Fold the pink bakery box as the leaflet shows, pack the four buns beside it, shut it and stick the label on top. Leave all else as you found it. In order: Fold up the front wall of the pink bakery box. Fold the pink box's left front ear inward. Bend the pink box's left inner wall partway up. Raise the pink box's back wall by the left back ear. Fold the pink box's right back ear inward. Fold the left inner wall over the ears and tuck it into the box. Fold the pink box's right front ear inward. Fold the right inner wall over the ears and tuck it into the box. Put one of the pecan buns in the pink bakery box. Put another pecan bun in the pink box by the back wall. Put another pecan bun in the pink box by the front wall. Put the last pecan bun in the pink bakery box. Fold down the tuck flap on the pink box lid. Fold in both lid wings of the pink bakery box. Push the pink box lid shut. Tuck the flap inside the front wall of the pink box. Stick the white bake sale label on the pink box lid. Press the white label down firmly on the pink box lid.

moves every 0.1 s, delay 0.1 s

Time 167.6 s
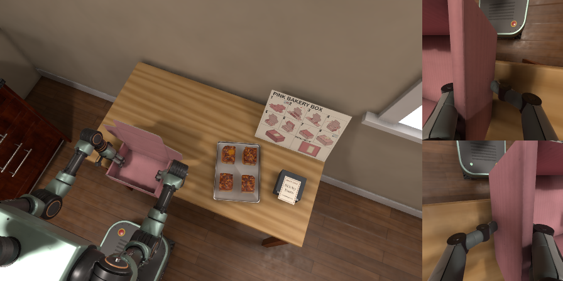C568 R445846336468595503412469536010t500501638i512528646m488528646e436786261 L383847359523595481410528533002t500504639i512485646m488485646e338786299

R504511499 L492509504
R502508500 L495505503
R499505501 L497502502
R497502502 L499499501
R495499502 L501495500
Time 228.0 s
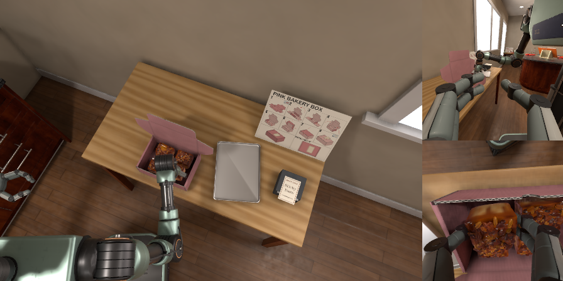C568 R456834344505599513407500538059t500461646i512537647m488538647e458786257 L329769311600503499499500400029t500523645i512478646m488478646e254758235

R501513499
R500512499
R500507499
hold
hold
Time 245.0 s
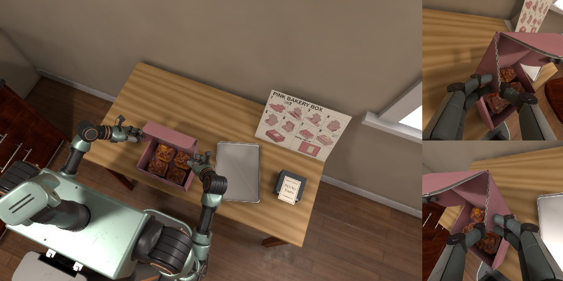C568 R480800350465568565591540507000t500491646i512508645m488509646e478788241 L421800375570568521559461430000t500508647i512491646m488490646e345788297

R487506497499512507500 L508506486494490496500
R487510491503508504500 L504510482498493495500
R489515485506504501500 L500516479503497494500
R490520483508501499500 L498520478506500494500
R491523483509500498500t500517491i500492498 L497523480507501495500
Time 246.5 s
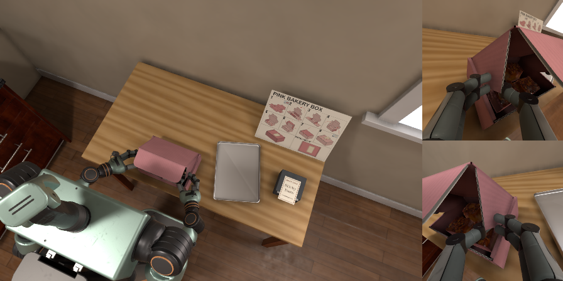C568 R471821335482540590597525508001t500492645i512510646m488511647e452775213 L417821358576540551562476425002t500508646i512490647m488489647e343775259

hold
hold
L500500501500500500500
hold
hold
hold
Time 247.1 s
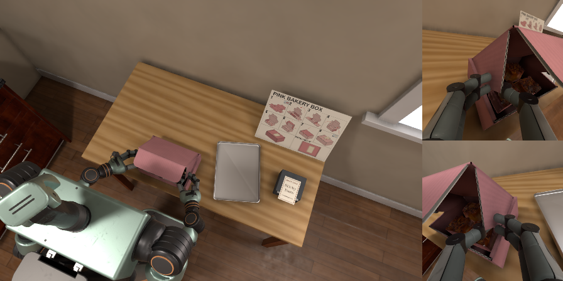C568 R471821335482541590597525508001t500492645i512509646m488510647e453775213 L417821358575540552563477426002t500508646i512490647m488490647e344775258

L500500501500500500500
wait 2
R500501501
Lm500512495
Lt500492497i500507497m500506498
Lt500501500i500499500m500499500
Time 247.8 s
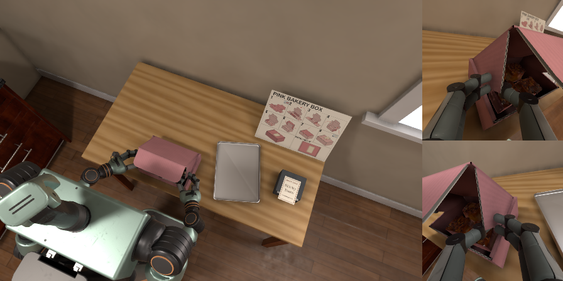C568 R471821335482541590597525508001t500492645i512509646m488510647e453775213 L417821359575540553564478427001t500508646i512490647m488490647e344775257

Lt500502500i500498500m500498500
Lt500502500i500497500m500497500
Lt500503499i500496500m500496500
Lt500509499i500491500m500492500
Lt500512499m500492500
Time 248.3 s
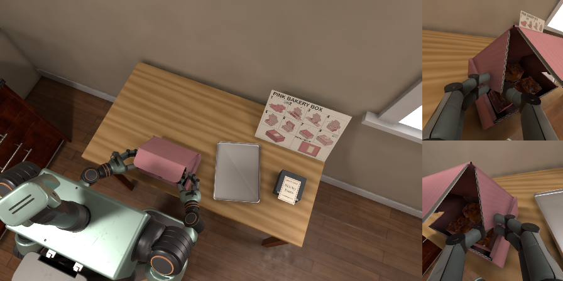C568 R471821335482541590597524508001t500492645i512509646m488510647e453775213 L417821359575540552563477426010t500513646i512487647m488486647e344775258

Rt500516492m500483492 Lt500508500m500496500
Lt500503500
hold
L496498493498503499500
L490496483498504499500
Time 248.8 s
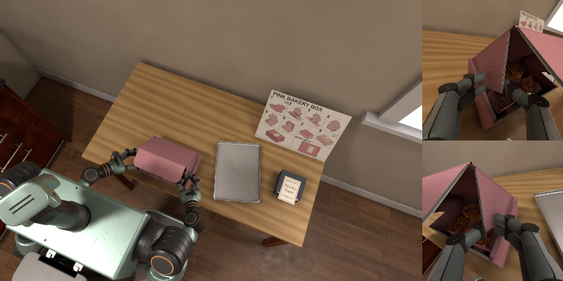C568 R471821335482541590597525508001t500492645i512509646m488510647e453775213 L417821358576540552563477426025t500522646i512480647m488480647e343775258

L483494483
L478490492
L474487500
L472487504
L479490504
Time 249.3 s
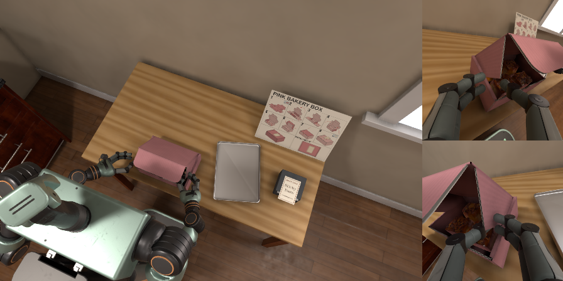C568 R471821335482540590597525508001t500492645i512509646m488510647e453775213 L406816353578541548560475424025t500521646i512480647m488480647e326768259

L491495502
hold
hold
hold
hold
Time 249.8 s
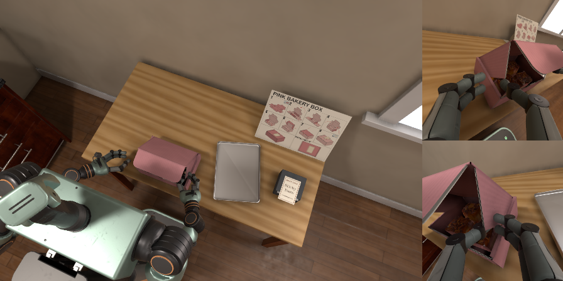C568 R471821335482541590597525508001t500492645i512509646m488510647e453775213 L402814354578540549560475424025t500521646i512480647m488480647e315763264

L500501501
L501501502
hold
hold
L500500503498501500500
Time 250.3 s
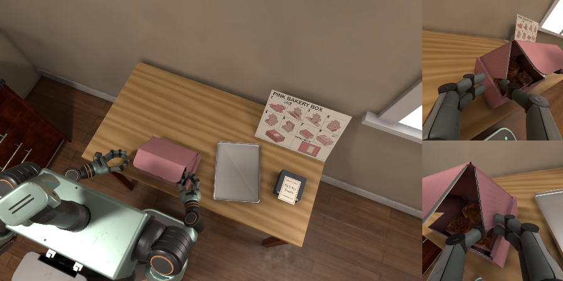C568 R471821335482541590597525508001t500492645i512509646m488510647e453775213 L402814354578540549560475424025t500521646i512480647m488480647e315764264

L501498519491507499500t500508500i500492500m500491500
L503497538484514498500t500516500i500484500m500483500
Rt500515493i500493498m500482491 L503497549480517498500t500524500i500476500m500476500
L505497548480516499500t500524499i500476499m500476499
L508497544481516500500
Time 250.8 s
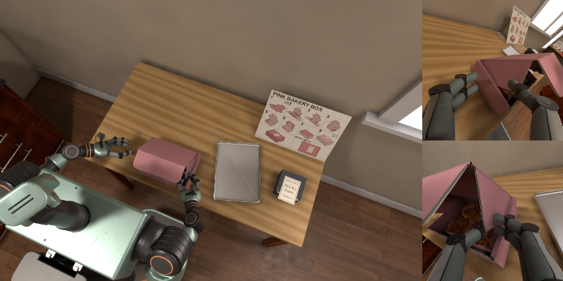C568 R471821335482541590597524508001t500492645i512509646m488510647e453775213 L403814369586546522544455422061t500540646i512462648m488462647e308768289

L514499539481516501500
L520501534481515502500t500503500m500496500
L525503532482515503500
L528503528483514503500
L530503523485513503500
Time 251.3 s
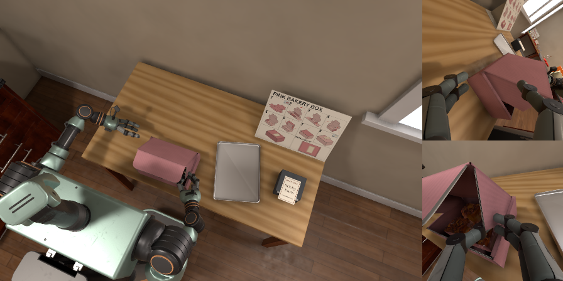C568 R471821335482541590597525508001t500492645i512509646m488510647e453775213 L412815388585548481524430433086t500552645i512450646m488449646e333781322

L531504518487512504500
L540503505490509503500
L548503490495505502500
L551505480498504501500
L549507477500505501500
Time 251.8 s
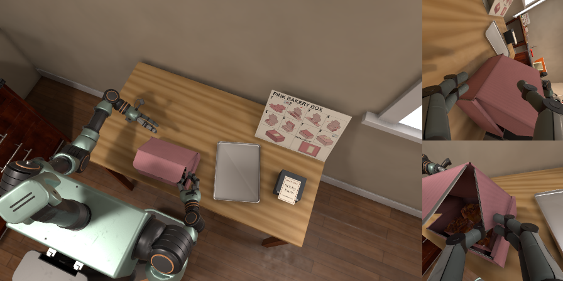C568 R471822336482541590597525508000t500492645i512509646m488510647e453775213 L433817391578546458517419444086t500552645i512450646m488449647e362779341

L545510478501510501500
L536514481501515500500
L529514483501516500500
L515509485504511499500
L501503488508504497500
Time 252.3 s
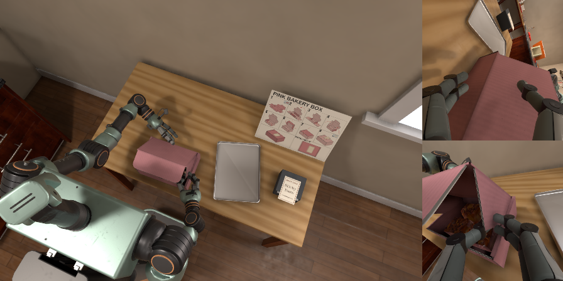C568 R472822336482541590597525508000t500492645i512509646m488510647e453775213 L454823380567546442504420440086t500552645i512450646m488449647e382773344

L494501488510500496500
L494500489509499496500
L497499494505500498500
hold
hold
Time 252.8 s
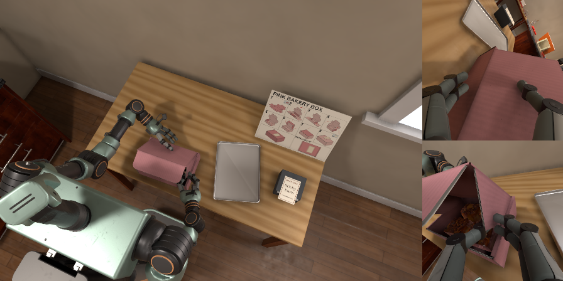C568 R471822335482541590597525509000t500492645i512509646m488510647e453775213 L452824376569550447499428430086t500552645i512450646m488449647e380779335

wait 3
L499499498
hold
hold
Rt500514493m500483492
Rt500507497i500497499m500492497
Rt500499500i500501500m500501500
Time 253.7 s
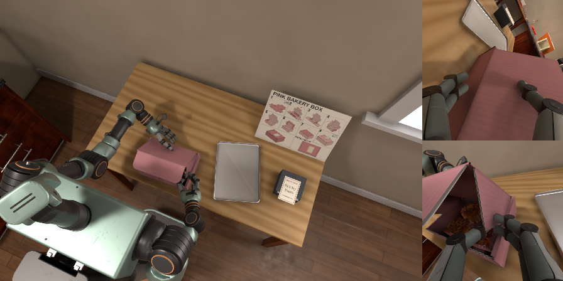C568 R472822335482541590597525509001t500491645i512509646m488510647e453775213 L452824376569550447499428431086t500552646i512450646m488449647e380779335

Rt500498500i500502500m500502500
Rt500497500i500503500m500503500
Rt500497500i500504500m500504500
Rt500491500i500509500m500509500
Rt500491500
hold
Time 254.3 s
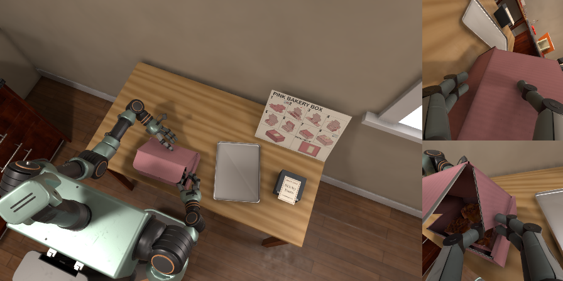C568 R471822336481541589596525509011t500486646i512514646m488514647e453775213 L452824376569550447499428431086t500552645i512450646m488449647e380779335

hold
hold
R498497492
R495493480
R499490474
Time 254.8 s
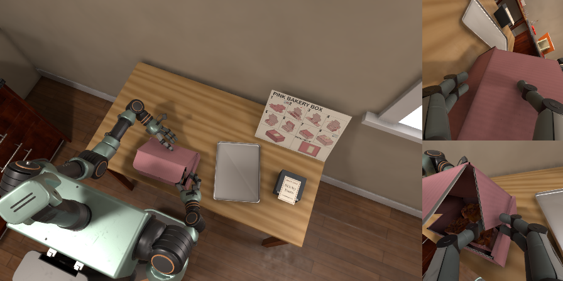C568 R471821335481541589596525509023t500479646i512519646m488520647e453775212 L452824376569550447499428431086t500552645i512450646m488449647e380779335

R510487476
R519486480
R522487482
R511484476501496499500 Lt500501500
R491478467502490498500 L500499499
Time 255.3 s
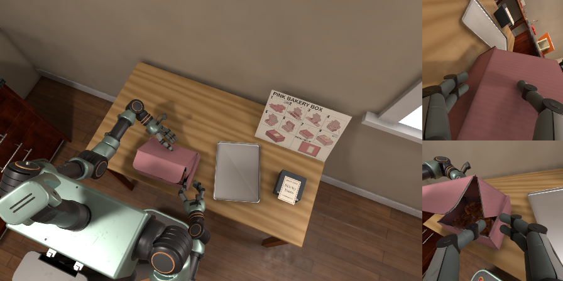C568 R477815323481541589596525509023t500479646i512519646m488520647e469766198 L452824376569550447499428431086t500552645i512450646m488449647e380779335

R476474465503485498500
R469473469504483497500
R466474487504482497500
R463476509505482498500
R462479525505482498500
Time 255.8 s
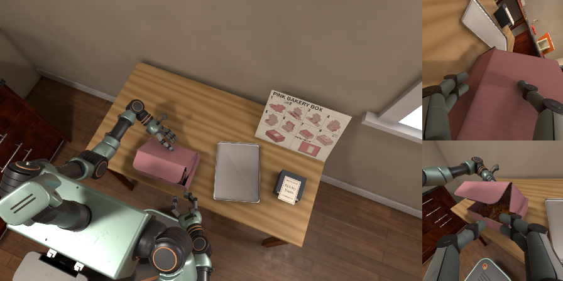C568 R466802308459538583591520536023t500479646i512519646m488520647e488749187 L452824375568550447499428431086t500552645i512450646m488449647e380779335

R464483532504484498500
R465484535504485499500
R466485535505486499500
R472488529504488500500
R485493516502493500500
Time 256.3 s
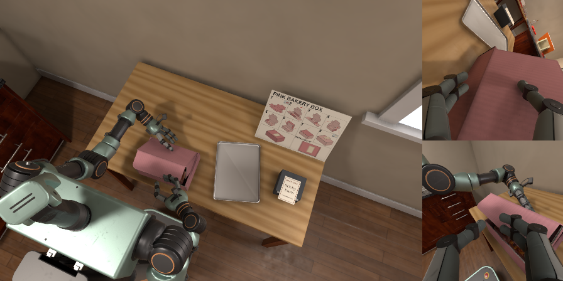C568 R447793324438532572578513561024t500479646i512519646m488520647e453772208 L452824376569550447499428431087t500553645i512450646m488449647e380779335

R496497504
Lt500499500
hold
hold
R501508499500498500500 L497500498500498500500
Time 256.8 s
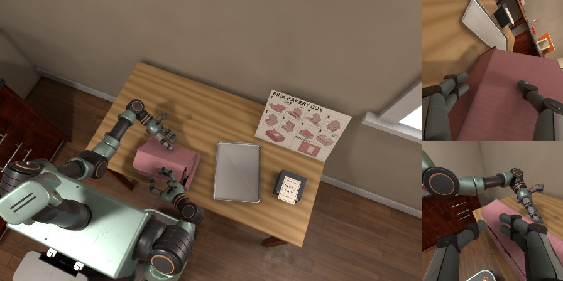C568 R443791328434531568574512566024t500479646i512519646m488520647e445775217 L452824376569550447499428431086t500552645i512450646m488449647e380779335

R502517498500496500500 L495499497499496500500
R503520498500496500500 L495499497499496500500
R502520498500497500500 L496499497500497500500
R501520499 L497500497
R500521500 L498500498501500500500
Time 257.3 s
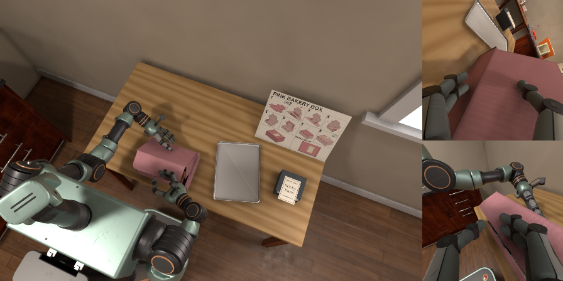C568 R444799328430531565570512570023t500479646i512519646m488520647e453777217 L450824375571550450503427432086t500552645i512450646m488449647e377781332

R500520502 L499499499502500499500
R501520504
R502519506 L499500499
R502518507m500501500 L499500499502500499500
R503517509 L499500498503500499500
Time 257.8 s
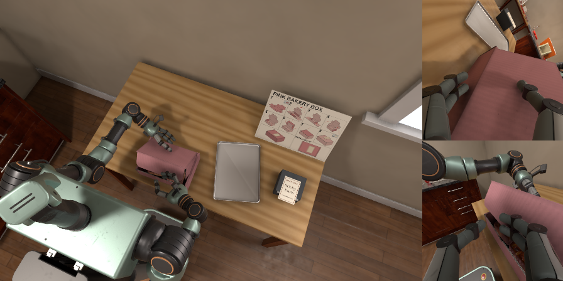C568 R444810329430531565570512570023t500479646i512519646m488519647e455779219 L450824375572550451503428431086t500552645i512450646m488449647e377782331

R503516510m500502500 L499500498503501499500
R502514507 L499500497505501498500
R501513502 L498501496507501497500
R500513499i500503501 L497502494509501496500
R499512498 L497502494510502495500
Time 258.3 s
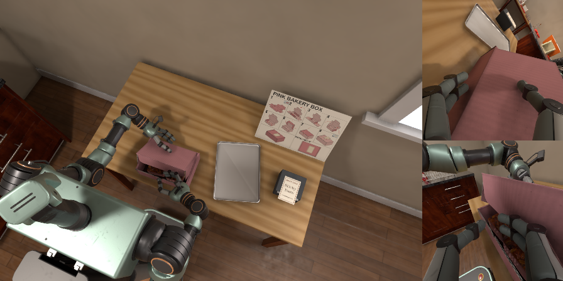C568 R446819333430531565570512570022t500479646i512516646m488520646e456782224 L450824374573551455500434425086t500552645i512450646m488449647e376783328

R498507497i500506502 L496503494510502495500
R498502497 L496504495510503495500
R498500497i500506501 L495505494509504495500
R498499496i500506501 L494506494509505495500
R498499495i500507501 L493506494509506495500
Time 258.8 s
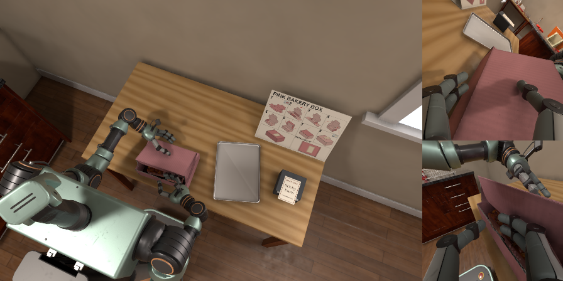C568 R445823331430531565570512570023t500479646i512517647m488520646e456782223 L449825373577551461492447415085t500552645i512450646m488449647e373785323

R498500494 L494506495510506495500
R497499491i500507501 L494507496510506495500
R496497488 L494508497511506495500
R498495486i500507501 L494508497511506495500
R502493484 L493508498511506495500
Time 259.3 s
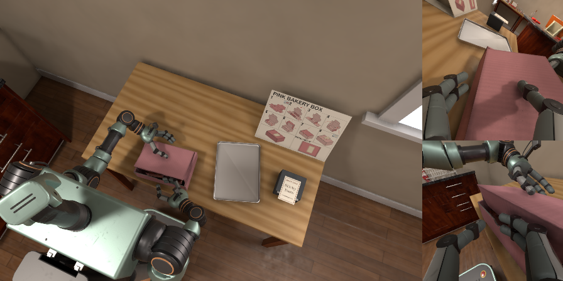C568 R444824327430531565570512570023t500479646i512519647m488520646e455780220 L448826372578549462480461410087t500553645i512450646m488449647e371786321

R507491484 L494507499510505496500
R511490483500499500500i500500499 L496505500509505496500
R515489486i500496499 L498503499508504497500
R518489489i500495499 L498502500506503498500t500498500
R519489490 L498502500505502499500
